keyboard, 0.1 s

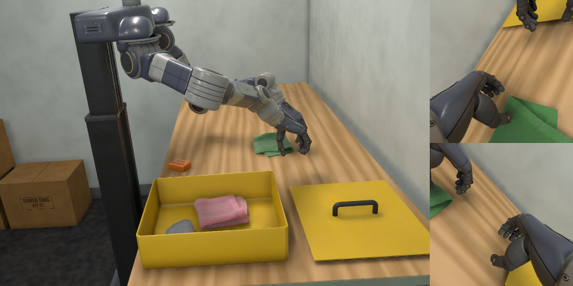R 218 549 1231, 3 100 1, 97 -4 23, 46, tips 15 17 124, 21 78 125, 4 77 125, -13 77 122, -28 80 110. L 245 580 1427, -3 100 2, -84 -4 54, 47, tips 15 -16 124, 21 -78 126, 4 -78 126, -12 -78 121, -28 -80 109. Base. Camera 639, -3 38 93, 100 8 0

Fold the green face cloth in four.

L> f2
